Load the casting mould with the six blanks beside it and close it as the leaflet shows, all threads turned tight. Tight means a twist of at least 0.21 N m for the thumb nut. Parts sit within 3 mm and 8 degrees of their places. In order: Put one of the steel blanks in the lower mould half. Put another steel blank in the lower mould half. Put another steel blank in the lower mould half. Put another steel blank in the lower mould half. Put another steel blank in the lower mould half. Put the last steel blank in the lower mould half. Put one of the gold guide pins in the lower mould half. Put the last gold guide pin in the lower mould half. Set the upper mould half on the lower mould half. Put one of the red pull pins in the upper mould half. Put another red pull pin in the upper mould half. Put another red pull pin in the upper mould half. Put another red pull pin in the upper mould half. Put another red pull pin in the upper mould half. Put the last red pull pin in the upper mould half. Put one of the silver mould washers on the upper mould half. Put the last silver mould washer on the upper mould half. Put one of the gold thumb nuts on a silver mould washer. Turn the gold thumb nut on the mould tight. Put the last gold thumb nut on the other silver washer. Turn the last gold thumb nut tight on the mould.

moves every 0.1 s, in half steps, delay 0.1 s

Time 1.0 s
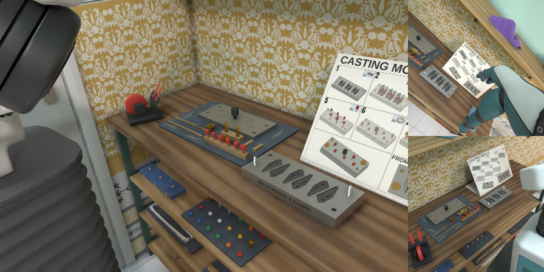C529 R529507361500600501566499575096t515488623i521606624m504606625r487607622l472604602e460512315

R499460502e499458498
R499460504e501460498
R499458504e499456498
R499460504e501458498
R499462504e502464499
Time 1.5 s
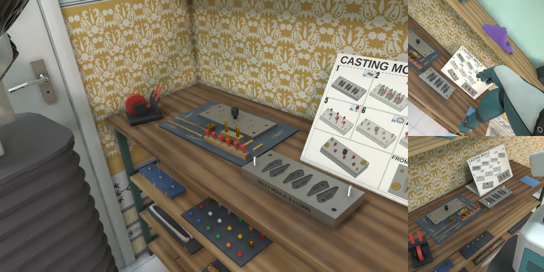C529 R530497361500600500566500575096t515488623i521606624m504606625r487607622l472604602e458498314

R501462504e501460498
R501462504e502462501
R499460504e500460500
R499460504e500460500
R499464504e504466499
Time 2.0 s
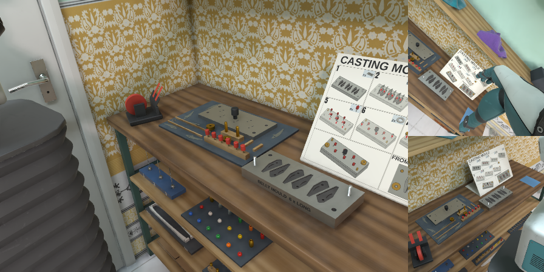C529 R530487362500600501566499575096t515488623i521606624m504606625r487607622l472604602e457486314

R499462504e504466499
R499462504e504462501
R499466504e506468500
R499476504499500502500e515490500
R501486504e517506499
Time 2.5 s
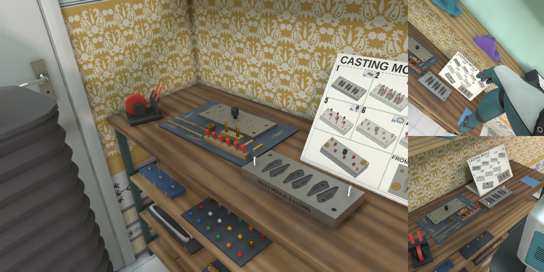C529 R530478362500600501566500575096t515488623i521606624m504606625r487607622l472604602e457476314

R501494504e512508502
Re504506501
hold
hold
hold
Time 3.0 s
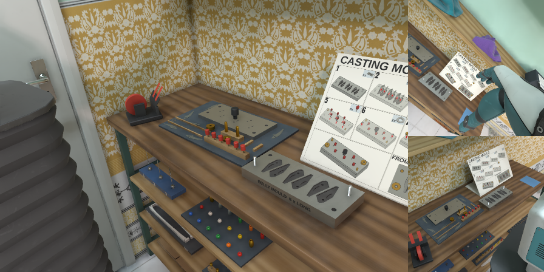C529 R530477362499600501566500575096t515488623i521606624m504606625r487607622l472604602e459476313

R499498504
R503502505498498499500
R506510508
R509518513498496501500
R511528518498494501500
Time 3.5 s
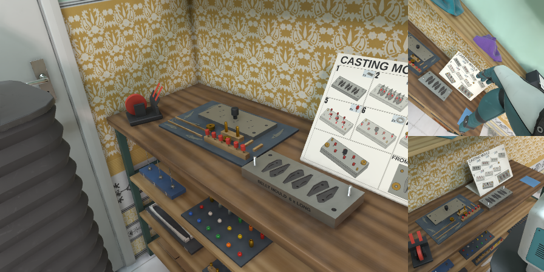C529 R531479362499600500565501576096t515488623i521606624m504606625r487607622l472604602e460477314

R515536521498492501500
R517544526498490501500
R521552529495488503500
R519558533495486503500
R518566539495484503500e531548524
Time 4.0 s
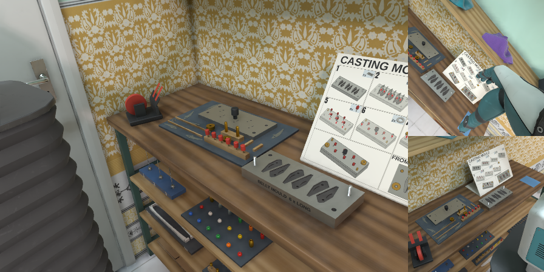C529 R536492368497600496557505582096t515488623i521606624m504606625r487607622l472604602e466486317

R518572545496484501500e532554526
R516580551494482500500e532562532
R511584553495480503500e533570537
R508588559495480503500
R504592564496480501500
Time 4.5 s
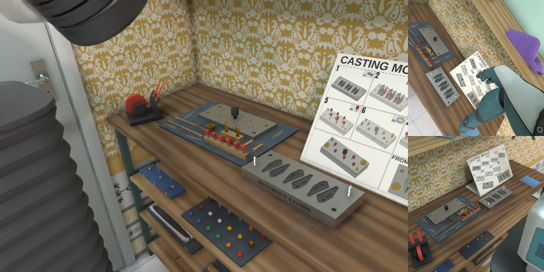C529 R540511379496600492544509589096t515488623i521606624m504606625r487607622l472604602e475501325

R498594568498478501500
R491594572498476501500
R486594575498476501500
R479594579499478502500
R472592581500478500500
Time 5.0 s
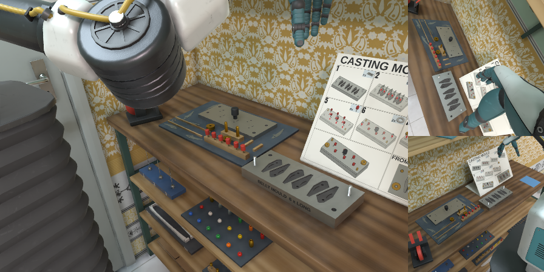C529 R539541399496599488522512597096t515488623i521606624m504606625r487607622l472604602e480523339

R463588581500476500500
R457584581502476501500
R453580582502478499500
R449574581502480499500
R443568579504480501500
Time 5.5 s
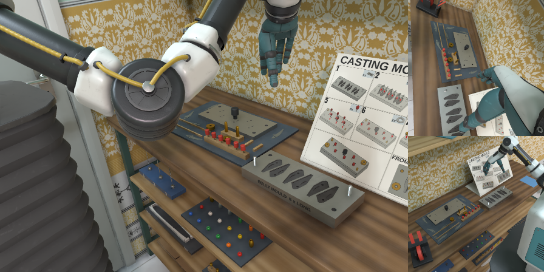C529 R529565422499599489501511599096t515488623i521606624m504606625r487607622l472604602e476545356

R440560576504480501500
R439554572504480499500
R438546567506482500500
R437540565506484500500
R439534559506486500500
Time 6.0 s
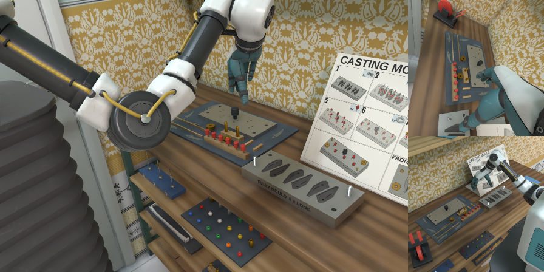C529 R515580440500600492485508599096t515488623i521606624m504606625r487607622l472604602e466561374

R440528553504488499500
R444524548504488499500
R449518545504490501500
R455514539504492501500
R459510534504492501500
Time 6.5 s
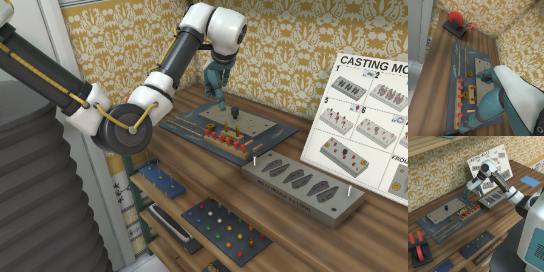C529 R499589456500600497473503596096t515488623i521606624m504606625r487607622l472604602e454570386

R463508527504492499500
R471504521504494499500
R476502516
R485500510
R493498504500498500500
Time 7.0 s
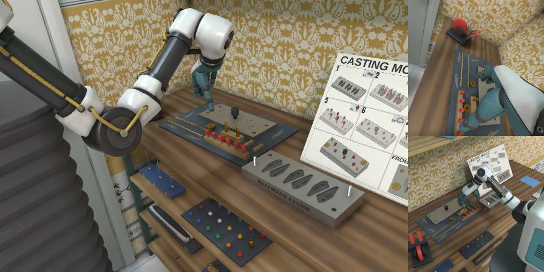C529 R491591462500600500468500595096t515488623i521606624m504606625r487607622l472604602e447573392

hold
R498496499
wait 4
R494494500
hold
hold
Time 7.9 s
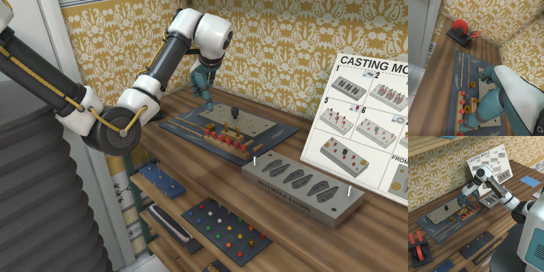C529 R491591462500600500467500594096t515488623i521606624m504606625r487607622l472604602e446573393

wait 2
Ri499500500m500490500r500497501
Ri497500500m500466493r500476499l501488505
Ri495500500m501446471r501442481l504457504
Ri495500500m502452457r502441455l507438480
Rm501475463r502465451l505452456
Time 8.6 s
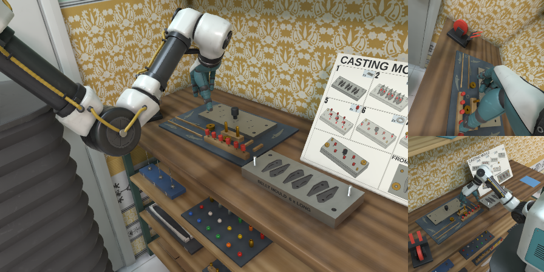C529 R490591462500600500467500594079t515488623i517605624m505558606r488560612l474572609e446573393

Rr501490469l502480458
Rm501498493r501499490l501498479
Rm501500495r501500498
Rr500500498l501500498
Rr500500498
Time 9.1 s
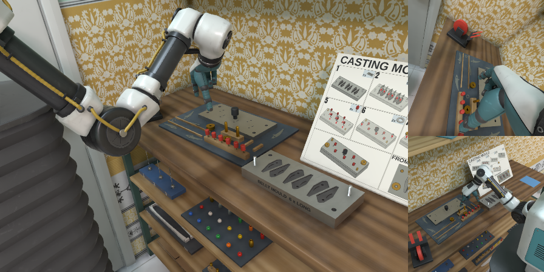C529 R491591462500600500467500594072t515488623i515605624m506544576r490539570l479538563e446573393

Rr500500498l500500498
Rr500500498
Rl500501499 B502500504
Rl500501499 B510502516
Rr500501499 B520504533
B529506548
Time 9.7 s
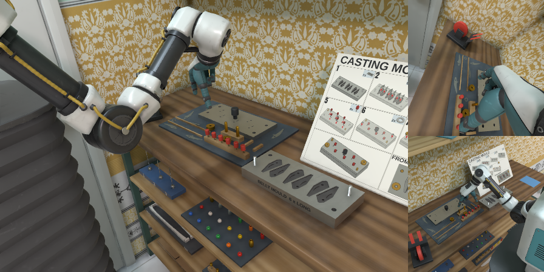C529 R490590465500600500465500594072t515488623i515605624m507544575r490539567l479539560e447573396

B535508559
B539509565
B540509566
B537509561
B531507552
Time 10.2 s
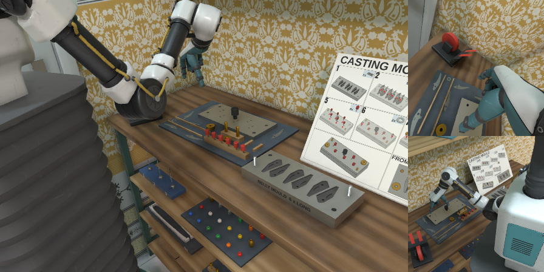C529 R480591513500600500444500583072t515488623i515605624m507544575r490540567l479539560e455573430

B522505539
B512503521
hold
hold
hold
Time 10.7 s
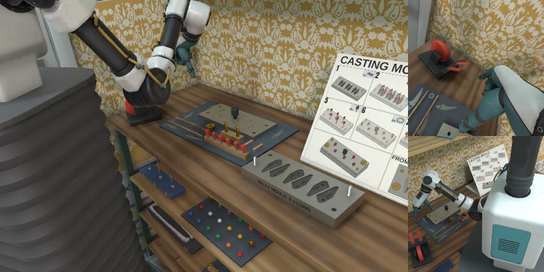C529 R472591530500600500436500577072t515488623i515605624m507544575r490540567l479539560e456573449

hold
hold
hold
hold
hold
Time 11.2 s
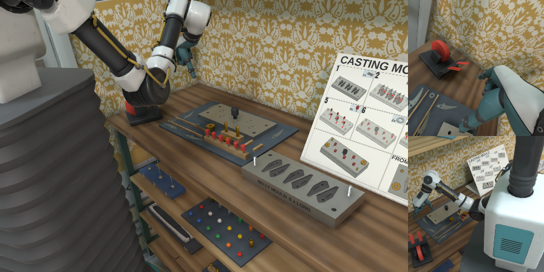C529 R473591530500600500436500577072t515488623i515605624m507544575r490540567l479539560e455573449

hold
hold
hold
hold
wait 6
R498520499499490502500t500510501i500484501
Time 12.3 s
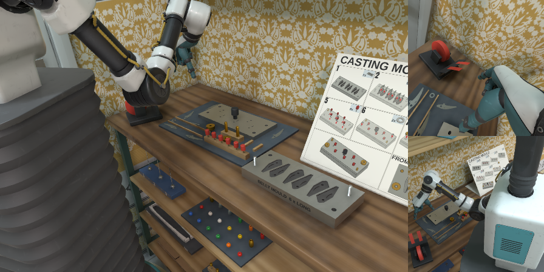C529 R473591529500600500436500577072t515488623i515605624m507544575r490540567l479539560e455573449

R500546500498478503500t500512501i500482498
R504572501496468502500t500513501i500486495
R507588500495460504500t500510496i501487483
R506594499495458506500t500511490i501489486
R504592501496460505500t500512483i501490490
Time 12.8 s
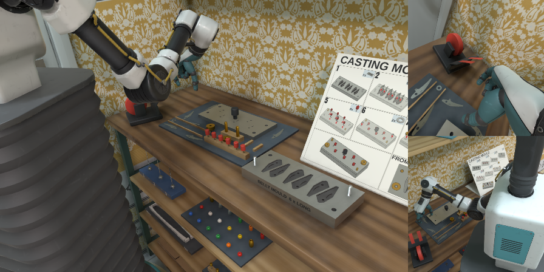C529 R473603529498600497423501564049t515501624i515586620m507544575r490540567l479539560e456571452

R500570500499474502500t501510486i501491498
R497546498500488500500t501511492i502488500
R498522496500496500500t501510497i501490500
R500506497t501512499i501495500
Ri500497500
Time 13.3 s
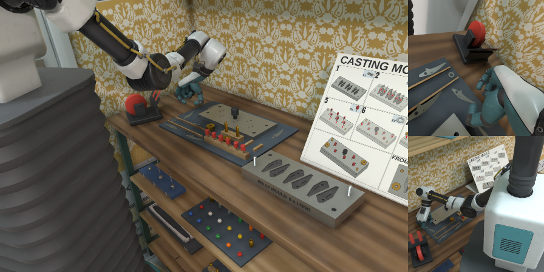C529 R474623529496600494410499543018t517522607i518565608m507544575r490540567l479539560e456566460

hold
Rt499496500i500497499m500500499r500500499
Rt500502498i501492496m500500497r500500497l500500498
R496502499t500503500i500501500m499500500r500500499l501500500
R495514496t501503500i500503501r500500501
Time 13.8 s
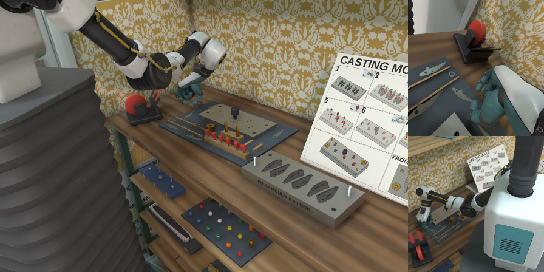C529 R475623529496600494410499543009t517528606i518559607m507544573r490540565l479539559e457566460

R495526496i499504502l500500501
R497532498t500501500
R497530500
R496524499
R496516499
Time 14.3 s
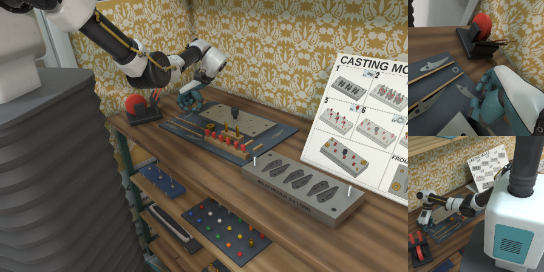C529 R474631529496600494410499543006t517532606i518562608m506544574r490540566l479539560e456565462

hold
R498498499
hold
hold
hold
R498500499502502501500
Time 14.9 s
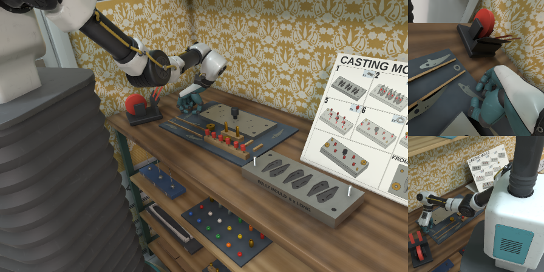C529 R474633529496600494410499543006t517532606i518562608m506544574r490540566l479539560e456565462

hold
Rt500499501i500501501
hold
R498500499
Rt500504501i500496501
Ri500495500
R498498499t500504500
Ri501495500
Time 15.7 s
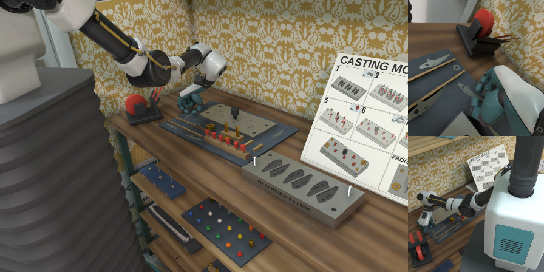C529 R474633529495600495410498544002t518535607i518560608m506544574r490540566l479539560e456565462

Rt500502500i501495500
Ri501495500
Rt500499499i500499499r500500499
Rt500501498i500498498m501500497r500500497l500500498
Rl501500497
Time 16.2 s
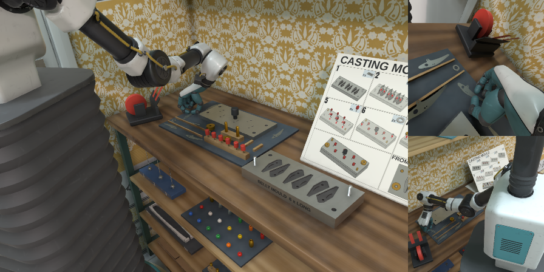C529 R474633529495600495410498544000t518536607i519556609m506544574r490540566l479539560e456565462

Rt500503499i500496499m500500497r500500497
Rm500500497r500500497l501501497
Rm500500497r500500497
Rm500500497r500501498l500501498
R498496499m500500497r500501498l500501498
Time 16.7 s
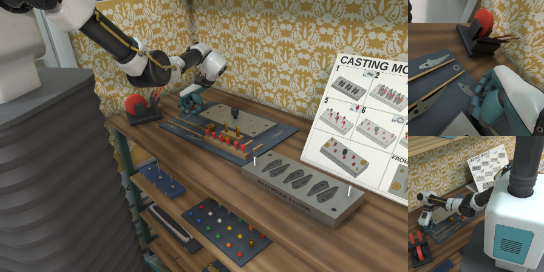C529 R474633529495600495410498544000t518535606i519556608m506544569r490540561l479540555e456565462

R498490499
R498482499
R498476499
R497472498i500498499r499501500
R497472498m500500501l500499501
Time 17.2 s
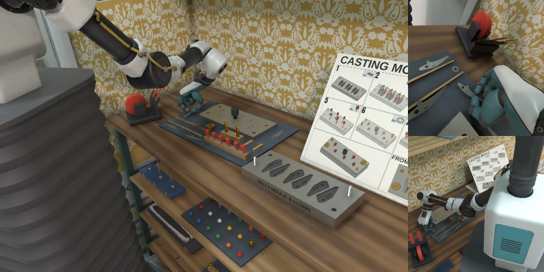C529 R474630529495600495410498544000t518535606i519556608m507544566r490541559l479541553e456566461

R497476498r500500501
R498486499
hold
hold
hold
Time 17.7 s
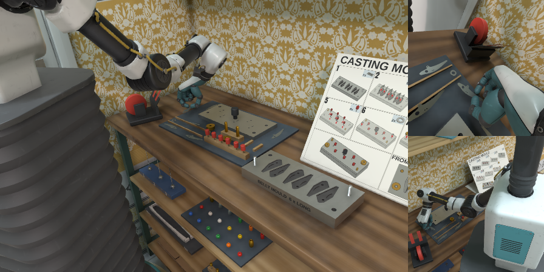C529 R474626529495600495410498544000t517535606i518556609m507544567r490541560l478540554e456566460

R508492489500510500500
R521488476500524497500
R533486460501538496500
R541484449501550496500
R547482445501554496500
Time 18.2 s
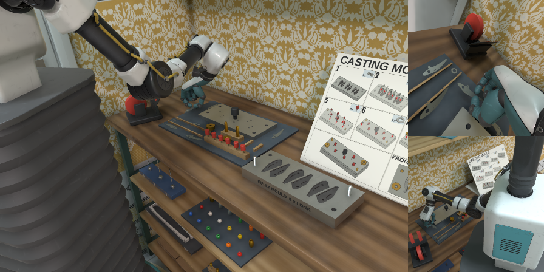C529 R477625526496600495416499554000t517535606i518556609m507544567r490541560l478540554e459571450

R548480443501556496500
R547480445502556494500
R545482447502556494500
R547482448501556496500i501497498
R548482446502556497500i501496498
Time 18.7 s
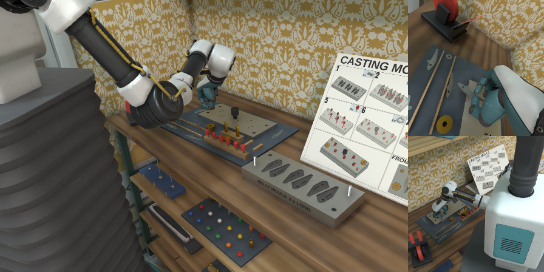C529 R491621511499600498454502589000t517535606i518556609m507544567r490541560l478540554e466575421

R547482448502554497500r500501499l500501499
R542484451502550497500
R532486464502538497500
R521490476501526498500
R510494487500514500500i500497498l501500501
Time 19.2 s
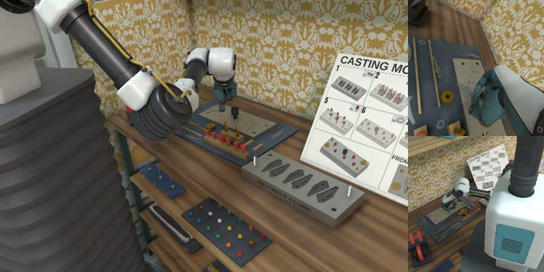C529 R505616496501600500504500600000t518535606i519556609m507544567r490542559l478541554e472569400

Rr500500501
R499498502m500500501
hold
hold
hold
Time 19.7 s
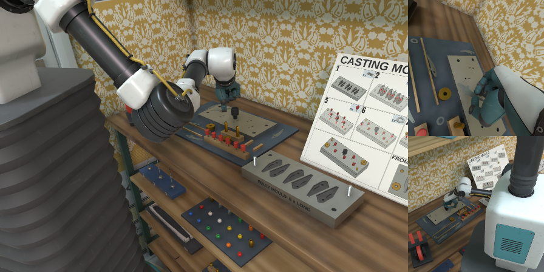C529 R506616495501600500510500599000t517535606i519556608m507544568r490542560l479541554e473568398

R499500502
hold
hold
hold
B497502500
B487507500
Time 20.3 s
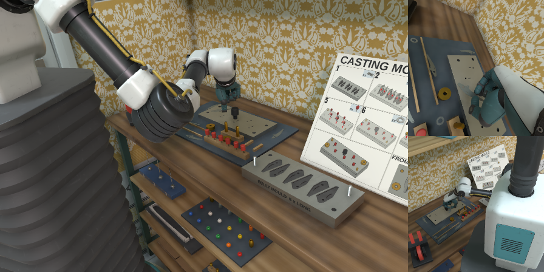C529 R506616495501600500510500600000t517535606i519556608m507544568r490542560l479541554e473568398

B474515500
B463522500
B457525500
B456526500
B460523500
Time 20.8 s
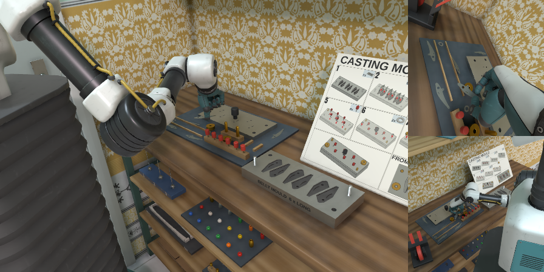C529 R490616482502600500510500600000t517535606i519556608m507544568r490542560l479541555e460568386

B469518500
B482511500
R508504509
hold
hold
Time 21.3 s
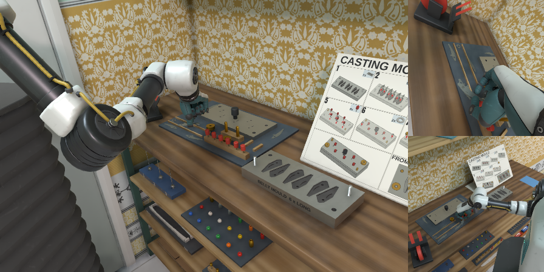C529 R480616474501600500510500600000t517535606i519556608m507544568r490542560l479541555e447568378

hold
hold
hold
hold
hold
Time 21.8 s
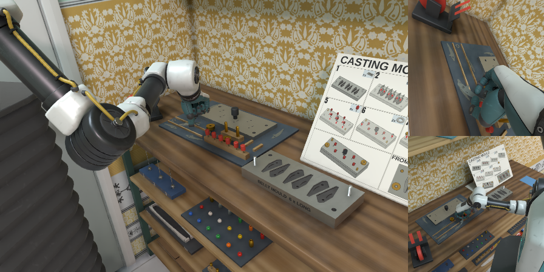C529 R481616474501600500510500600000t517535606i519556608m507544568r490542560l479541555e447568377

hold
hold
R507498490500510500500
R518496479501522498500
R531496466502536497500
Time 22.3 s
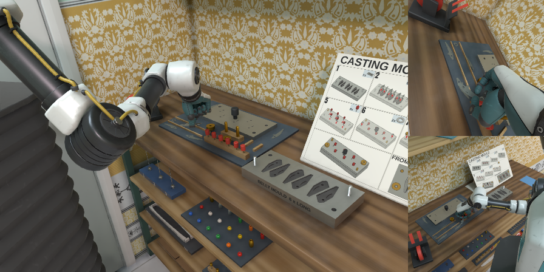C529 R482616473501600500515500599000t517535606i519556608m507544568r490542560l479541555e448568376

R539498455502546497500
R543498450504550498500
R545498451505552496500
R546498452505554496500
R547498451504554498500
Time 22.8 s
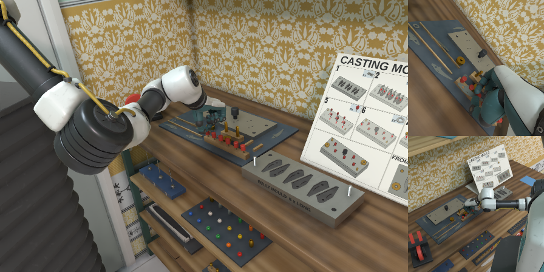C529 R494616460504600502556496583000t517535606i519556608m507544568r490542560l479541555e450561365

R545500451506554499500t501503499i501496498
R546500449506554499500
R546498449506554499500m500500499
R547498451504554498500i500497498
R549500449506554499500l500499500
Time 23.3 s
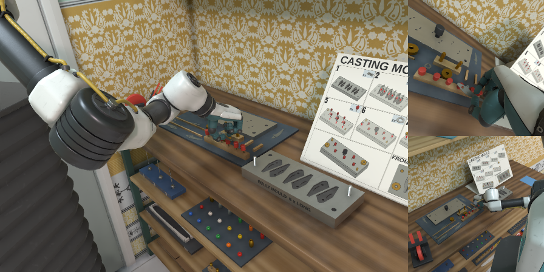C529 R507616446507600504589492545000t518535607i519555608m507544567r490542560l479541555e453555359

R547498451506552499500m500500501
R546498449506552499500
R547498451507554498500
R547498451508554499500
R547498451507554500500
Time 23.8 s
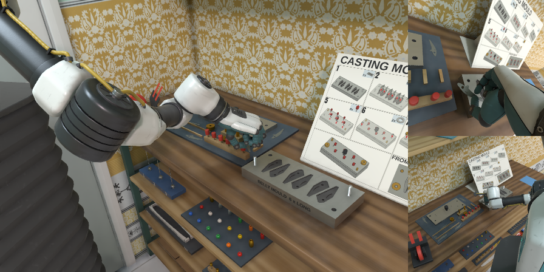C529 R521617432510599507599490497000t518535607i519555608m507544568r490542560l479540555e456551359

R546498449507552500500
R546498449507552500500
R546496449509552502500
R546498449509552502500
R542506454507550500500
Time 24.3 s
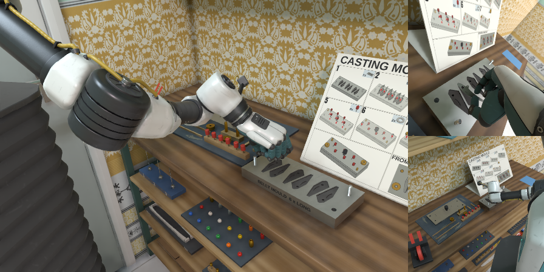C529 R534617418513599509586493449000t518535607i519555608m507544568r490542560l479540555e460549362

R537516461506544502500
R522524477504526501500
R507528490501510498500
R498518499
R497504500
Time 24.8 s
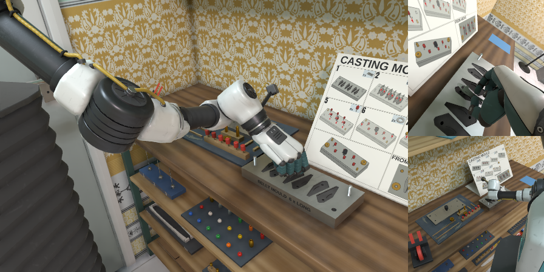C529 R541623411515598510569497428000t518535607i519555608m507544568r490542560l479540555e459554370

hold
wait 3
R498496503
R498494503
hold
hold
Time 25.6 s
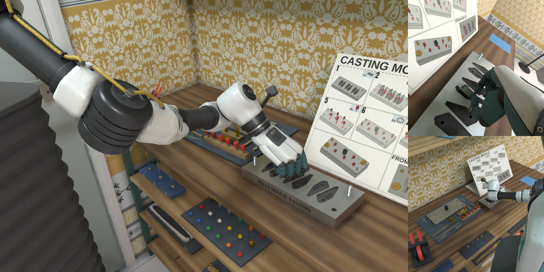C529 R541624411515598510569496428000t518535607i519555608m507544568r490542560l479540555e459556370

R497496500
hold
R498500499
R497510498500498500500
R497514498
R498514499
R499508502
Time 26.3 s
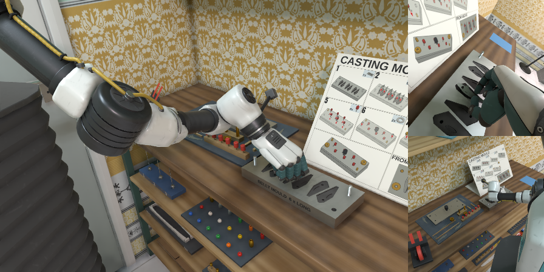C529 R541625411515598510570496429000t518535607i519555608m507544568r490542560l479540555e458557371

R497502500t500504498i500498499
hold
hold
hold
Rt500502499i500499499
